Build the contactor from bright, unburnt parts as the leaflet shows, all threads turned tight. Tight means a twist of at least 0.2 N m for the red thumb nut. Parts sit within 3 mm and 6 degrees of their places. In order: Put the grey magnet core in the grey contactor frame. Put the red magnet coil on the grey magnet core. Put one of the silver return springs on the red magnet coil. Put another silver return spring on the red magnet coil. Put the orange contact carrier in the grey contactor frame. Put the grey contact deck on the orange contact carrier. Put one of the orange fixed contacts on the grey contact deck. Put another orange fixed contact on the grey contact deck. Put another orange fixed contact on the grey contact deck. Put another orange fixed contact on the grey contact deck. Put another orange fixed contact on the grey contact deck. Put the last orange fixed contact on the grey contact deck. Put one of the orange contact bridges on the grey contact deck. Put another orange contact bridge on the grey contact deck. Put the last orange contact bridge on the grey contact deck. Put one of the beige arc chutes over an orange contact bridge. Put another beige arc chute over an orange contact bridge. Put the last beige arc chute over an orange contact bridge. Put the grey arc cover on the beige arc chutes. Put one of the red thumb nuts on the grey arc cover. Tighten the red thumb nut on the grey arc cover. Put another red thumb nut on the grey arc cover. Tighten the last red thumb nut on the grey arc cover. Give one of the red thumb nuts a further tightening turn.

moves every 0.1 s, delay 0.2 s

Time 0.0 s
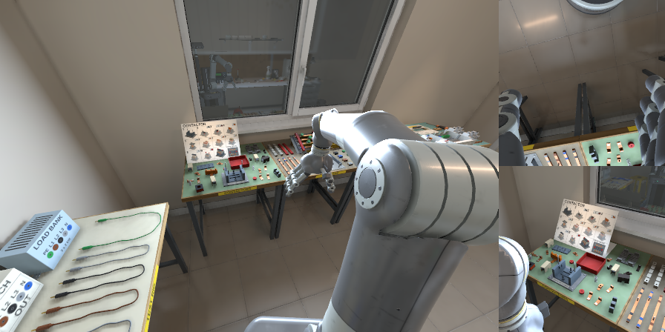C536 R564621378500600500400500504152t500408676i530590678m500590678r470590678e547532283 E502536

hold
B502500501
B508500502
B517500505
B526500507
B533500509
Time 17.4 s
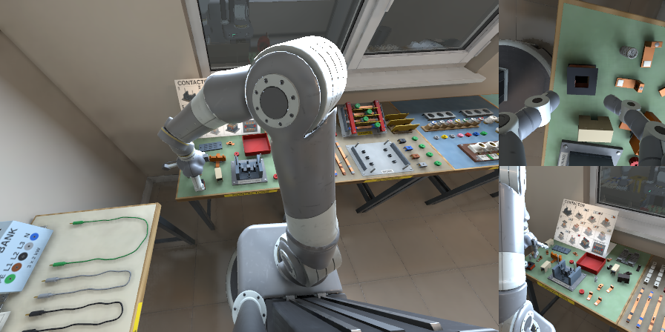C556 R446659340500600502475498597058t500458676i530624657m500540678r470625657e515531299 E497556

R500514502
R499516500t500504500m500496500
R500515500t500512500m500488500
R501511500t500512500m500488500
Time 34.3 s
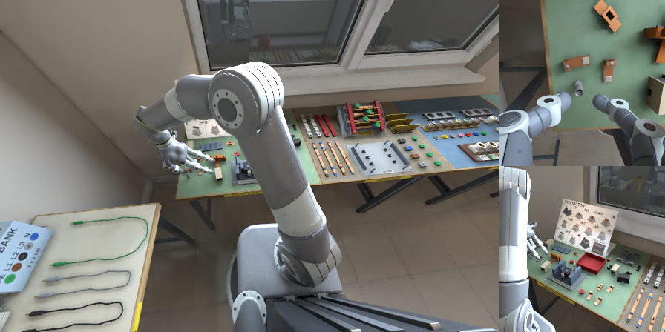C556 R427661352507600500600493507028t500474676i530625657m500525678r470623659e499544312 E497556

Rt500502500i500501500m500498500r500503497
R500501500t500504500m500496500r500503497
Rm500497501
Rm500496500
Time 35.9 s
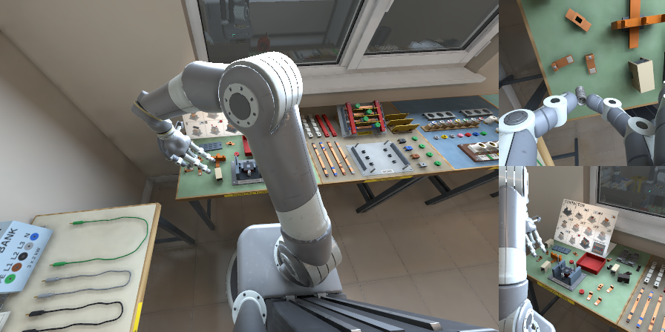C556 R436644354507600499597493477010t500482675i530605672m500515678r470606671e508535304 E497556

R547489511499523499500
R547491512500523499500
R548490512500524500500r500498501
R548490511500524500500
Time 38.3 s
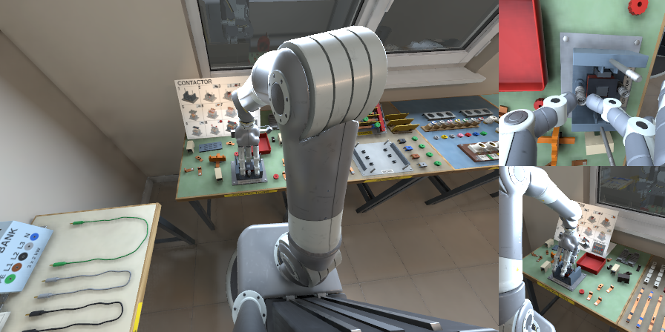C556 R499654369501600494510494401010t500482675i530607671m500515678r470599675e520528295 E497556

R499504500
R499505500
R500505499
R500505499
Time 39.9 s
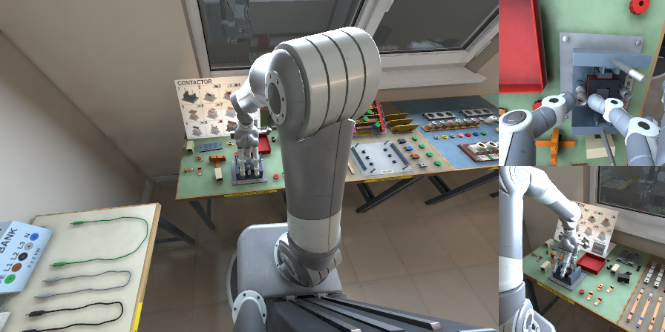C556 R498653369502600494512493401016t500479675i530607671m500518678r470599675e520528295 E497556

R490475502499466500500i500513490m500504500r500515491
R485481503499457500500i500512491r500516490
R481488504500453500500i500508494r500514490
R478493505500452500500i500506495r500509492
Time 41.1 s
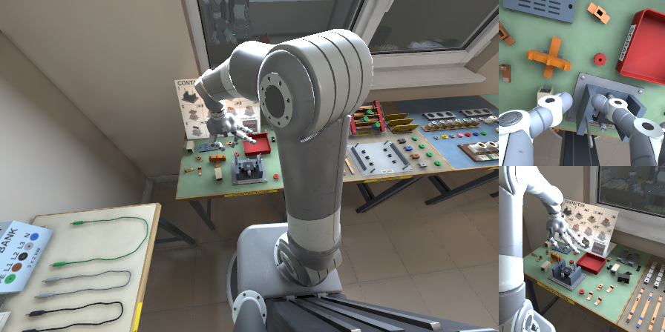C556 R473643374506600504586493550024t500475676i530622660m500523678r470619662e518529298 E497556

R480512504500452500500i500502498r500504496
R480513504500453500500r500503497
R483516503499459501500r500503497
R487518503500466501500r500504496
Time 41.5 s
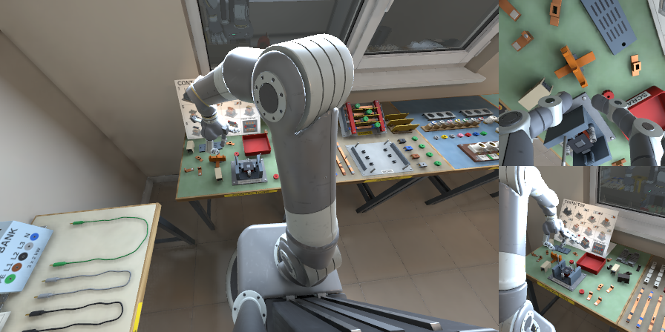C556 R464648376502600506530493595024t500475676i530625657m500523678r470622660e516532303 E497556

R492520502500479500500
R497518501500491500500
R499511500
Rr500505496
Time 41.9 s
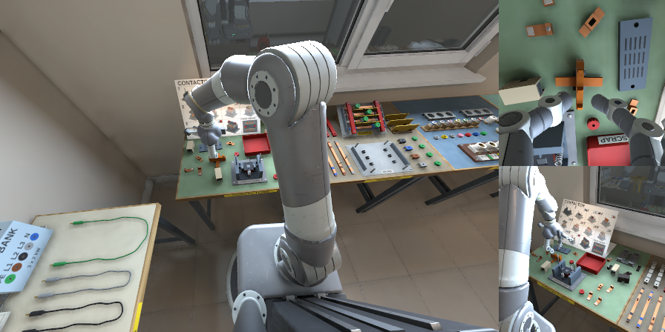C556 R460657377500600506495494600024t500475676i530625657m500523678r470622660e515535309 E497556

hold
Rr500503497
R501501500
R501505500
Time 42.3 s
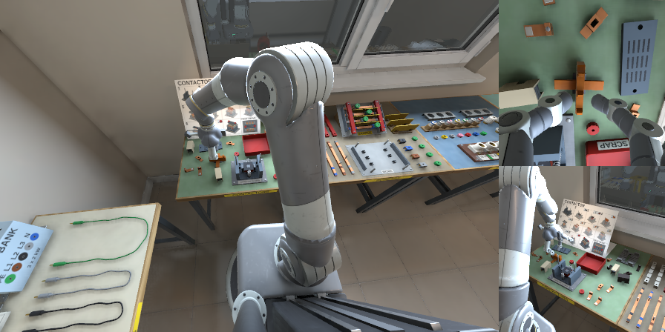C556 R460658377500600506496494600024t500475676i530625657m500523678r470625656e515536309 E497556

R500509500
R500513501500499500500
R500515501t500503500m500496500
R501515500t500504500m500495500
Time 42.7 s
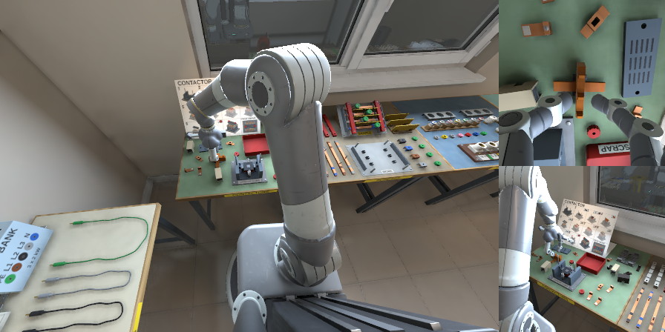C556 R460661377500600506495494600024t500475676i530625657m500523678r470625656e514537311 E497556

R500512500
R500506500t500504500m500495500
Rt500504500m500495500
Rt500504500m500495500
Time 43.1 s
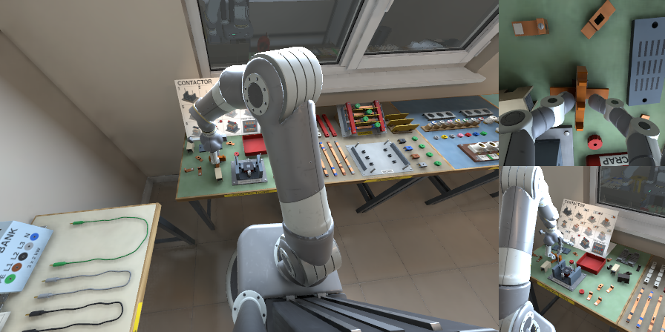C556 R460666377500600506495494600015t500479675i530625657m500518678r470625656e513538313 E497556

Rt500504500m500495500
Rt500499500m500498500
Rt500506498i500497502m500490496r500497503
R500499500t500513494i500493506m500480490r500493506
R500494500t500519491i500493506m500472485r500493506
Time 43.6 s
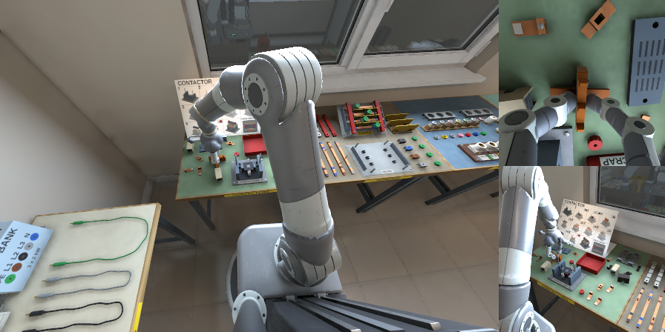C556 R460666377500600506495494600010t500481676i530625657m500514679r470625656e513538313 E497556

R501485500t500518492i500492506m500474486r500492506
R502470499i500492506m500474486r500492506
R504458498i500492506r500492506
R510451496500499500500i500492505r500492505
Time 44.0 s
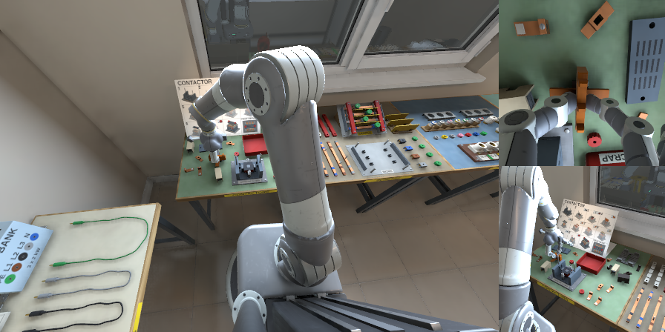C556 R460662377500600506495494600006t500483675i530616664m500512677r470617663e515536310 E497556

R518451493i500492505r500492505
R527455488499499500500i500492505r500492505
R534461485499498500500i500492505r500492505
R539467484i500492504r500492505
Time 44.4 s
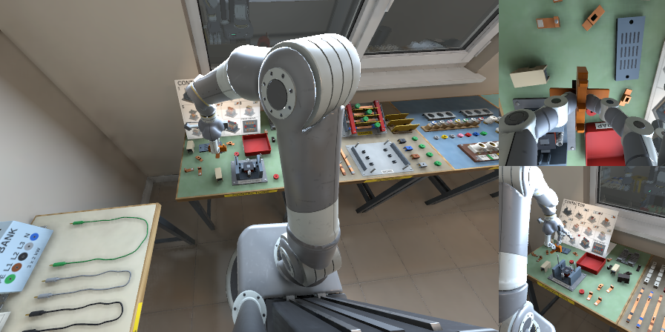C556 R466641374499600507494493600006t500483675i530606670m500512677r470607670e523528297 E497556

R543472482500499499500
R546478480
R546487480499499499500i500496501r500499500
R539510484
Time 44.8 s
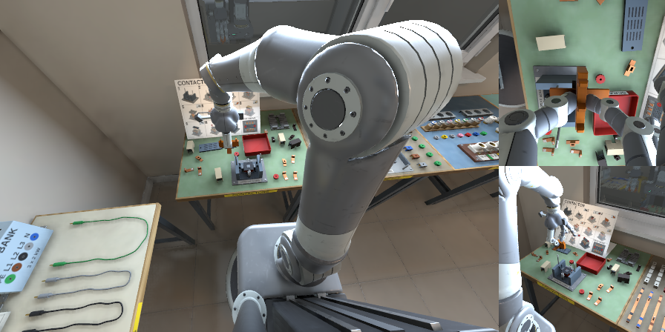C556 R484627367499600507491493599006t500483675i530598675m500512677r470599675e531522279 E497556

R529533489499499499500
R516546494499499499500r500498501
R506548497499499500500
R501539499
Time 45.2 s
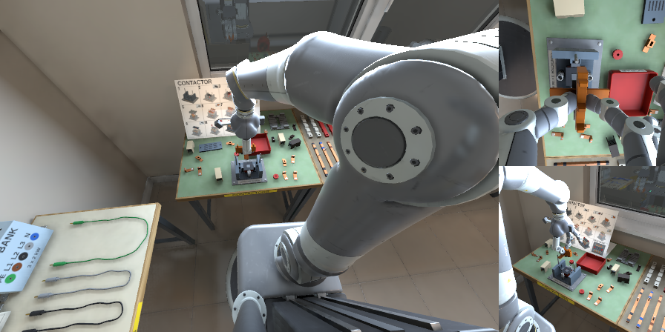C556 R499634361499600507490493599006t500483675i530594676m500512677r470598675e533522275 E497556

R500527500
R500513499
hold
R500500500
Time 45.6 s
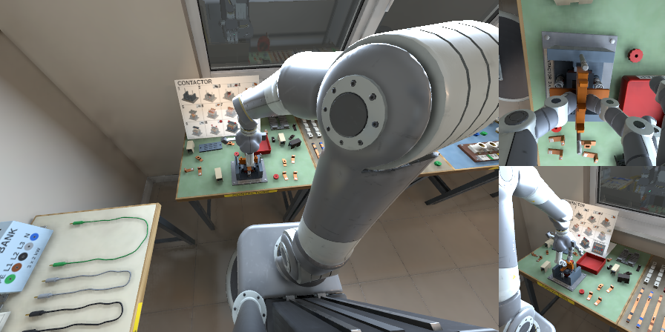C556 R500650360499600505489495599006t500483675i530594676m500512677r470596676e532523282 E497556

hold
hold
hold
R500501500501501500500
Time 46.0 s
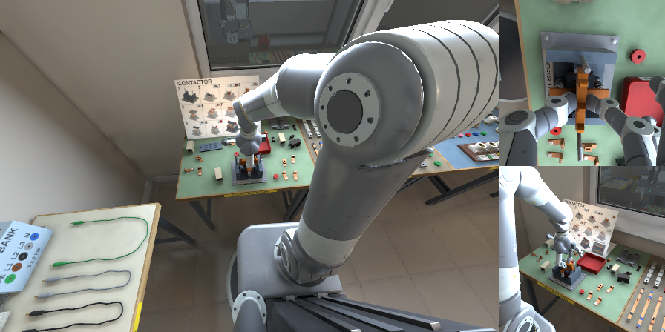C556 R500650360499600506489494599006t500483675i530594676m500512677r470596676e532523282 E497556

R500502501
R500503500
R500504500
R500504500
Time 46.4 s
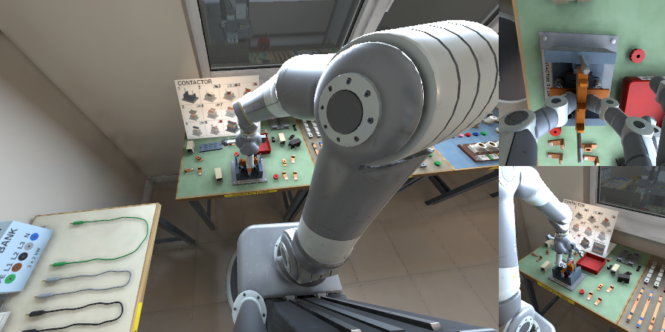C556 R500651360499600507490493599006t500483675i530594676m500512677r470596676e532523283 E497556

R500503500
R500503500
R500502500
hold
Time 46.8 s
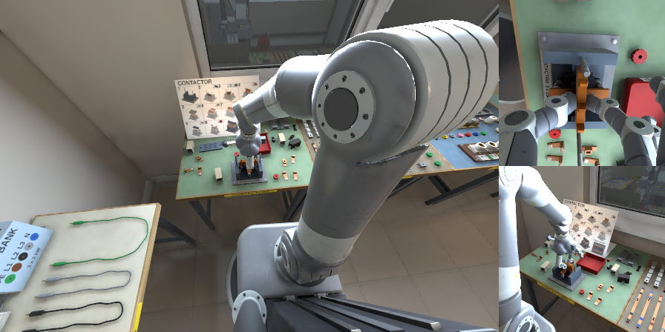C556 R499653360499600507490493599006t500483675i530594676m500512677r470596676e531523284 E497556

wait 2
Rt500513495m500480491r500499500
R500499500t500505498m500493497r500499500
Rt500499500m500501500r500501500
R500497500t500498500m500502500r500501500
R500489500t500497500m500503500
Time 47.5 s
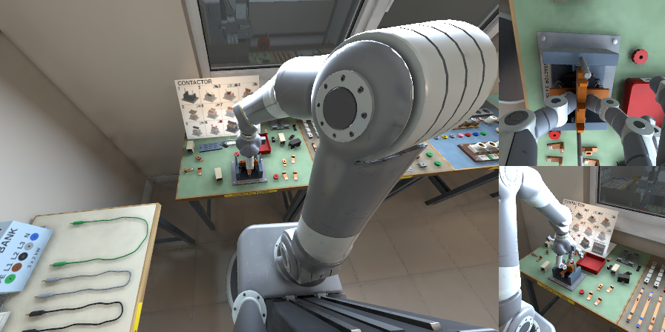C556 R499653360499600507490493599008t500482675i530594676m500513678r470595676e531523284 E497556

R501480501500502500500
R507471509499512500500t500498500i500504498m500503500r500503498
R513468520499524500500t500496500i500516492m500505500r500514492
R521479532499535500500t500492500i500520489m500510500r500517490
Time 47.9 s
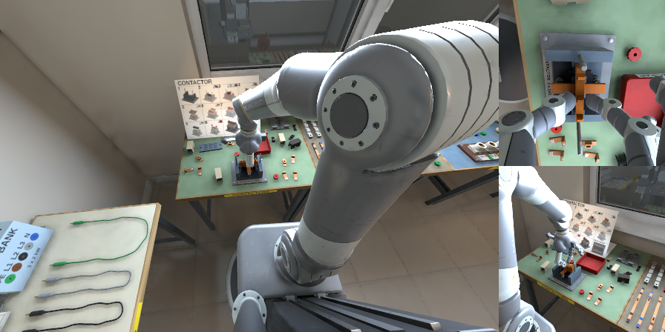C556 R501644362499600507498493600013t500479675i530595676m500516678r470597676e532523280 E497556

R527493540498543500500t500496500i500517490m500506500r500516490
R530503544498545500500t500490500i500516489m500511500r500514489
R530506544499545500500t500496500m500505500r500512491
R529507543500545500500t500488500i500508494m500512500r500509493
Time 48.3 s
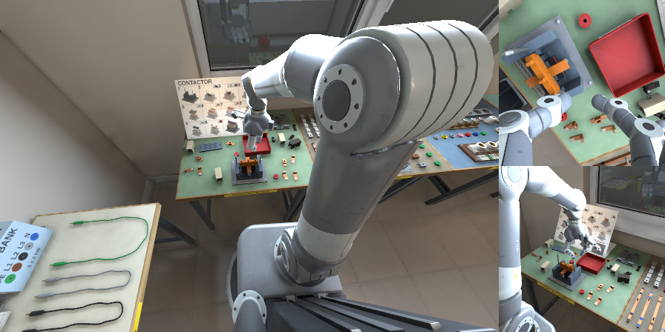C556 R512639378502600503556496583028t500473675i530616664m500525678r470615665e532525290 E497556

R529508543500545500500t500496500i500503497m500504500r500505496
R530508544500545500500t500489500m500511500
R530508543501545500500t500496500i500502498m500504500
R530508542501544501500t500488500i500504496m500511500r500502498
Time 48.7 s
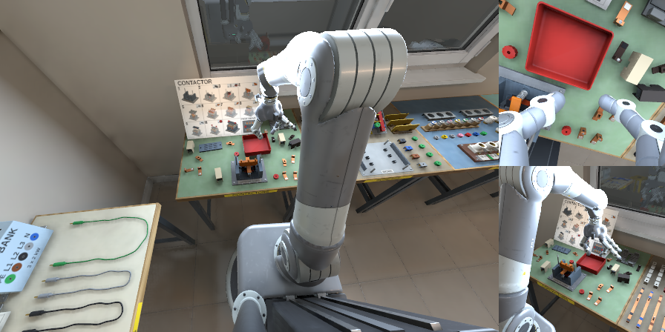C556 R525643397503600500596497527046t500465675i530622660m500534678r470623658e531532308 E497556

R529508543501544501500t500496500m500503500
R528509544501545501500t500489500m500510500
R526511543502545500500t500496500m500503500
R523514544502544500500t500488500m500511500
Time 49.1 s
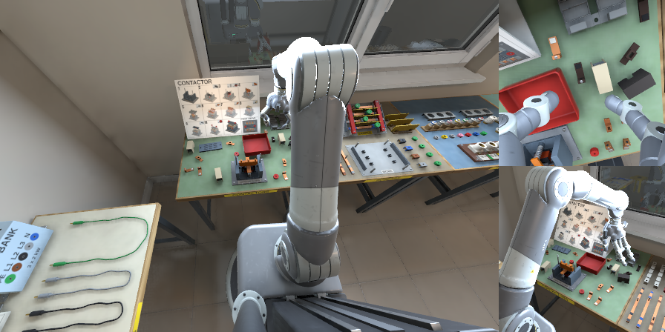C556 R538646416501600498591498458062t500456676i530622659m500542678r470622659e531544325 E497556

R518518545502541500500t500496500m500503500
R512523544501529500500t500489500m500511500
R507525540501515500500t500497500m500503500
R503521530502505500500t500489500m500511500
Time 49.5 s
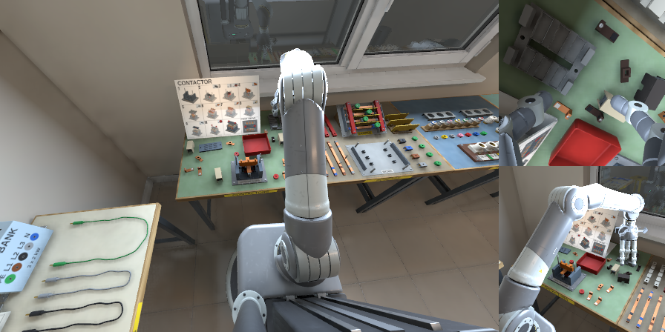C556 R546654436500600498552498415079t500448676i530622660m500550678r470622659e531562342 E497556

R500515520t500483500m500516500
R499507510t500476500m500524500
Rt500472500m500526500
Rt500480500
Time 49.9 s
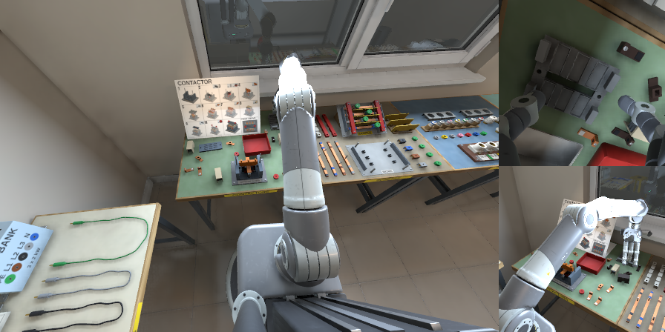C556 R547661446500600499548499412112t500432676i530622660m500567679r470622659e533575350 E497556

hold
R500500500500500500500
R500500500t500498500m500501500
hold
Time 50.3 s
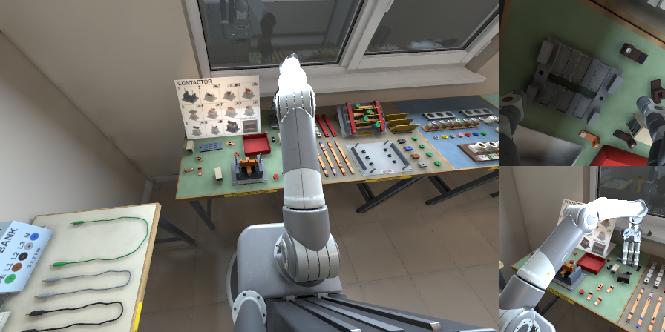C556 R547661446500600500548500412150t500413676i530622660m500586678r470622659e533574350 E497556

hold
R499502503
R498504506
R498509508
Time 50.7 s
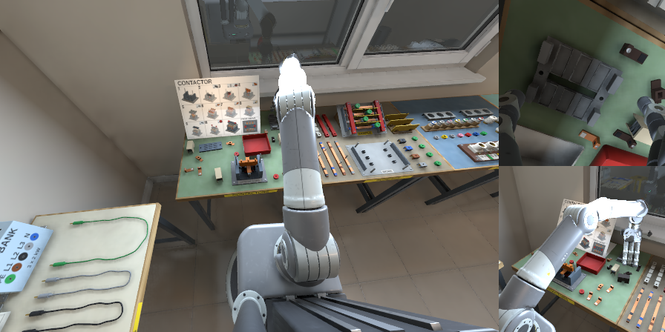C556 R547662446500600500548500412152t500411676i530622660m500586678r470623659e533575350 E497556

R498514507t500501500i500503497r500502498
R498516505t500510500m500491500
R499514502t500512500m500488500
R500509500t500511500m500489500
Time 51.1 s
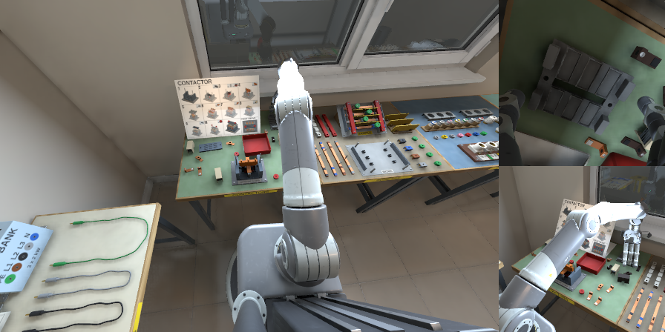C556 R546667449500600500548499412147t500414676i530621660m500584678r470622659e533581353 E497556

Rm500496500
Rt500501501i500503497m500491502r500502498
Rt500512504i500499500m500471503r500499501
Rt500525505i500496503m500454501r500496504
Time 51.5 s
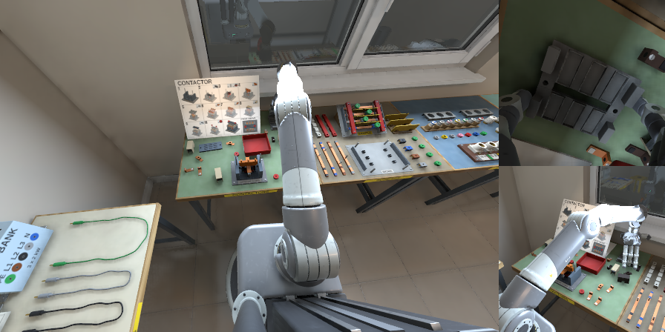C556 R546669449500600500548500412132t500421676i530621660m500577678r470621660e533582353 E497556

R500497500t500529504i500494505m500453499r500493506
R500491500t500533502i500495504m500452497r500492506
R501480494500496500500i500496503r500492506
R502470484500491500500r500493505
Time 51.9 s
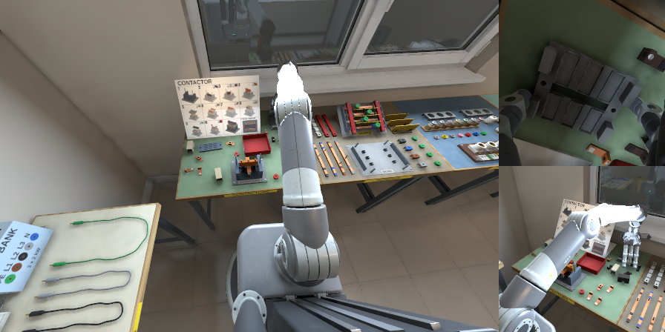C556 R546668449500600500548500412127t500422677i530612667m500572679r470615665e533581353 E497556

R501463475500483500500t500530502i500497502m500453498r500494504
R500460469500473500500t500528502m500455498
R495464464500467500500t500527502i500498501m500458498
R488470460499465500500t500525502m500460499r500497502
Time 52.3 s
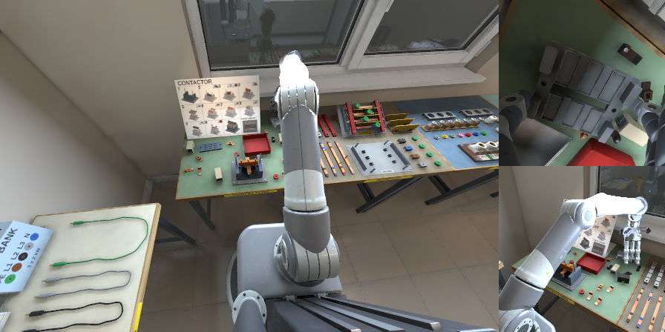C556 R546653439500600500569500428127t500422677i530609670m500572679r470607671e533563343 E497556

R481477458499464500500i500498501m500461499e502460463
R477482457499465500500t500523503i500496502m500463500
R475485456499465500500t500522503i500496502m500465500
R473488457499465500500t500521503i500496502m500466501r500501499
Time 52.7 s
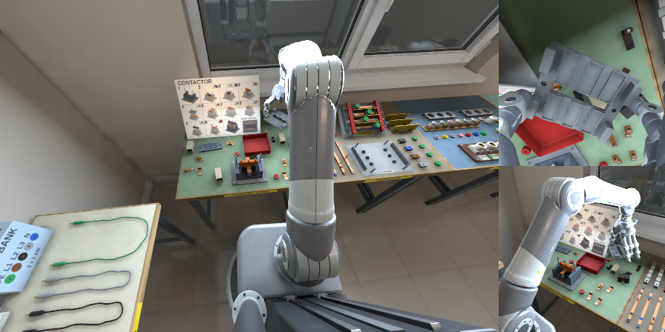C556 R539642421500600501597500475127t500422677i530606671m500573679r470605672e533544326 E497556

R472490457499465500500i500495502m500467501
R472489457499465500500t500522503i500495502r500500499
R473489457499472500500t500526503i500495502m500460499r500498501
R473489457499481500500t500530503i500495502m500454498r500496502
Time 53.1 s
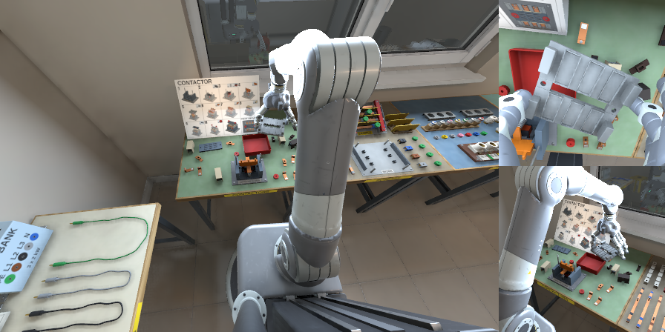C556 R526638402500600501596500529127t500422676i530599674m500572679r470605672e532533309 E497556

R473490457499490500500t500531502m500452497r500494503
R472489457499496500500t500532502
R473489457r500496502
R473490458r500496501
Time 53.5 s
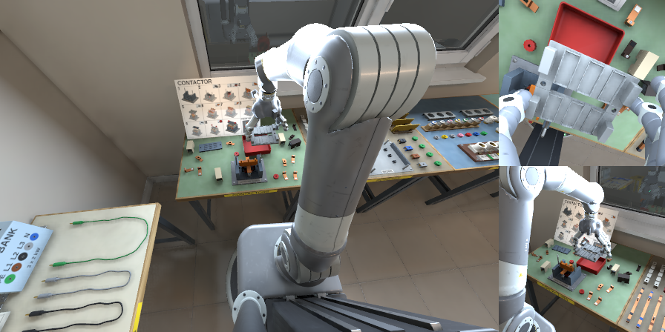C556 R514633383500600501588499547127t500422676i530595676m500572679r470599674e532526293 E497556

R473492459r500497501
R474494460
R480502469
R489511483
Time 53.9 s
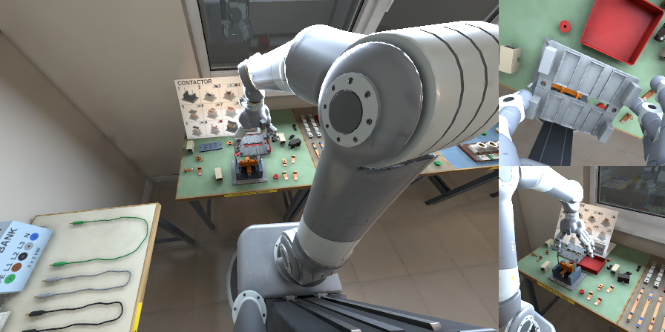C556 R502630364500600501588499547127t500422676i530595676m500572679r470596676e533522278 E497556

R496512495
hold
R500500500
hold
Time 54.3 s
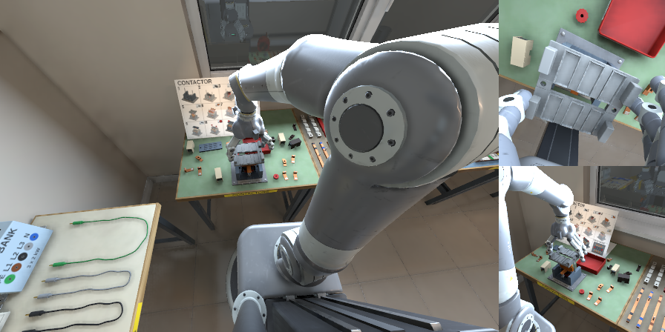C556 R499634360500600500588500547127t500422676i530595676m500572679r470596676e532522277 E497556

hold
R501500501500501500500
R502500501500502500500
R502502501500502500500
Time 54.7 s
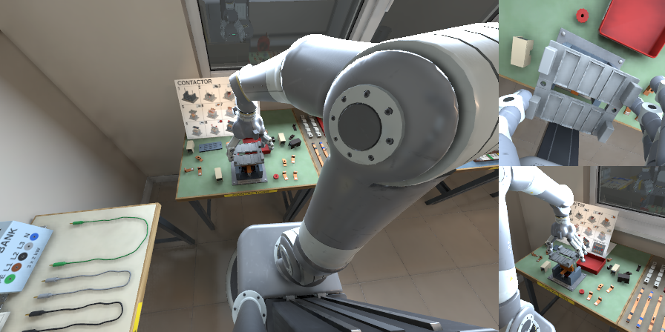C556 R499634360500600500589500546127t500422676i530595676m500572679r470596676e532522277 E497556

R501504500
R500504500
R500504500
R500505500
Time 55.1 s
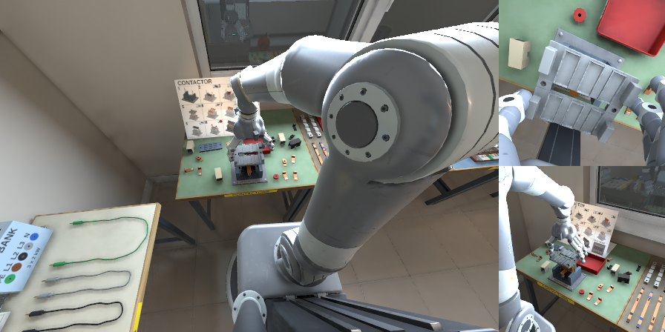C556 R500635360500600500589500545127t500422676i530595676m500572679r470596676e532522278 E497556

R500505500
R500504500
R501504499
R501505499
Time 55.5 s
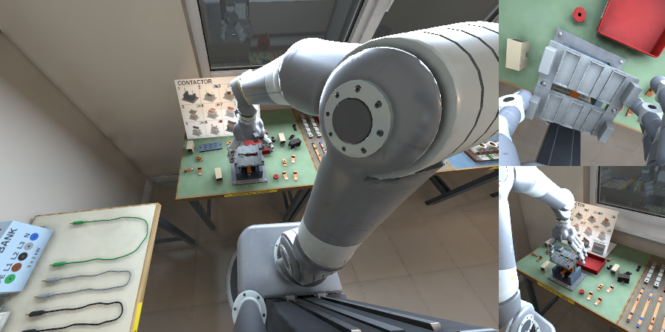C556 R500638360500600500589500545127t500422676i530595676m500572679r470596676e532522279 E497556

R500505500
R499504501
R500504500
R500504500
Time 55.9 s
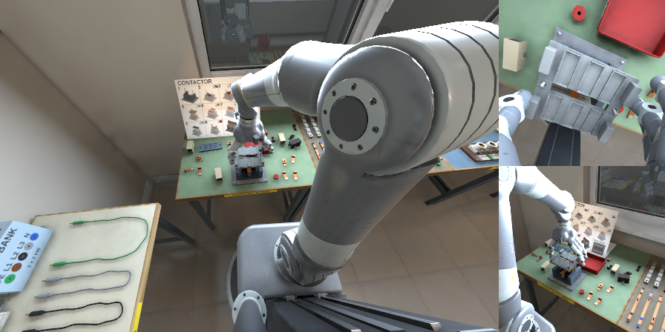C556 R500640360500600500589500545127t500422676i530595676m500572679r470596676e531523280 E497556

R500505500
R500505500
R500504500
R500504500
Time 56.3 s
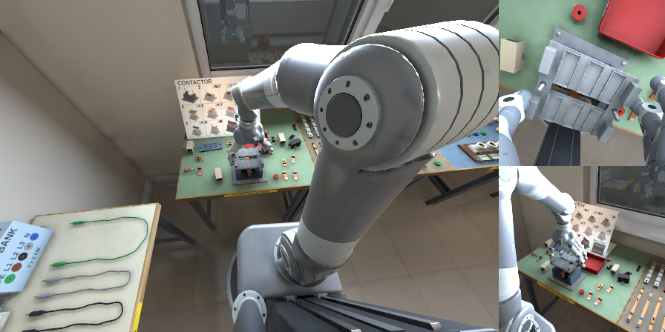C556 R500643360500600500589500545127t500422676i530595676m500572679r470596676e531523281 E497556

R500505500
R501505500
R501504500
R500504500
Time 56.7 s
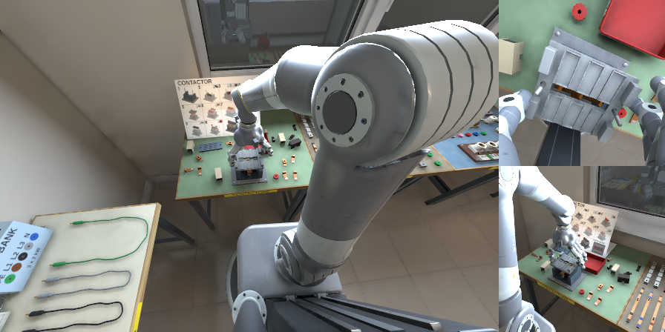C556 R500645360500600500589500545127t500422676i530595676m500572679r470596676e531523282 E497556

R500505500
R500505500
R500504500
R500504500
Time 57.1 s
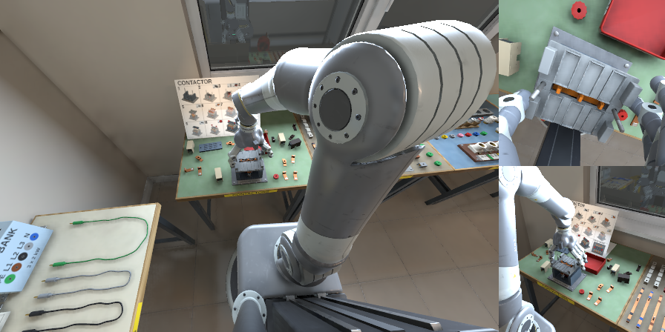C556 R500647360500600500589500545127t500422676i530595676m500572679r470596676e530523284 E497556

R500504500
R500505500
R500505500
R500505500
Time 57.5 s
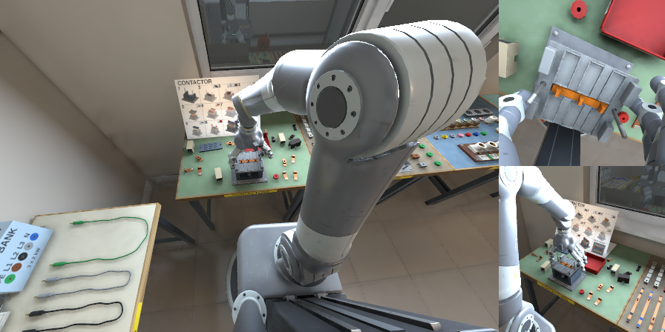C556 R500649360500600500589500545127t500422676i530595676m500572679r470596676e530524285 E497556

R500504499
R500503500
hold
hold
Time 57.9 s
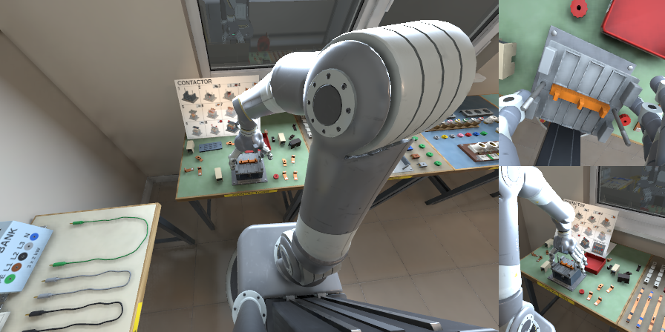C556 R500651360500600500589500545127t500422676i530595676m500572679r470596676e530524286 E497556

Rt500530502m500456498r500499501
Rt500514502m500478501r500499500
Rt500499500m500500501r500500499
R500499500t500498500m500501500r500501500
R500497500t500497500m500502500r500501500
R500489500t500497500m500502500
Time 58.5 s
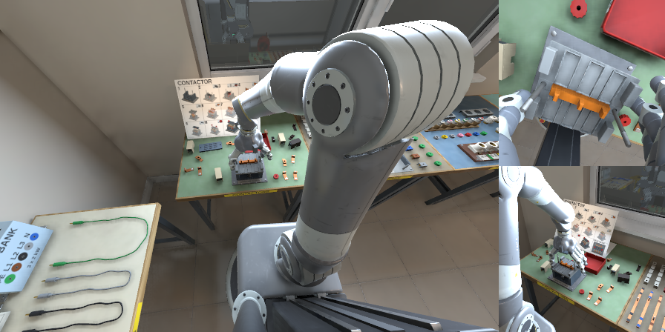C556 R500651360500600500589500545131t500420676i530595676m500575679r470595676e530524286 E497556

R498481500t500494500i500510495m500508500r500509495
R488480500500499500500t500496500i500519489m500508500r500517490
R478484501500497500500t500501500i500528481m500502500r500528482
R477492501501494501500t500504501i500520486m500491501r500520486
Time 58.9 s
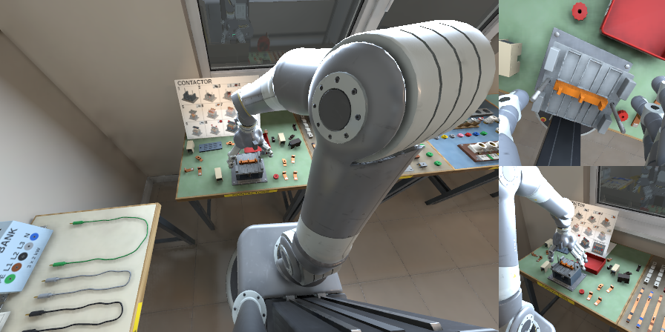C556 R497645360500600500589500546143t500415676i530603672m500582679r470603672e530523283 E497556

R481497501503492501500t500501500i500513490m500498500r500512490
R484499500503490502500t500502499m500497499
R485500500503488502500t500505499m500498499
R486501501503488502500t500509499
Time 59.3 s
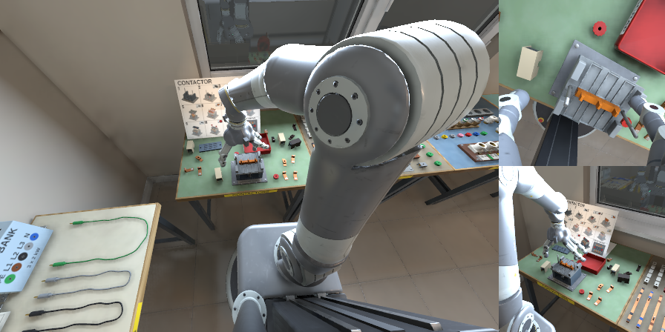C556 R488642361498600503583499556137t500417676i530624657m500578679r470620661e529523283 E497556

R485501501503489502500t500507500m500496500
R485502500503489502500t500508500m500495500
R486502501504488503500t500505500m500492500
R486501501503488503500t500508500m500495500
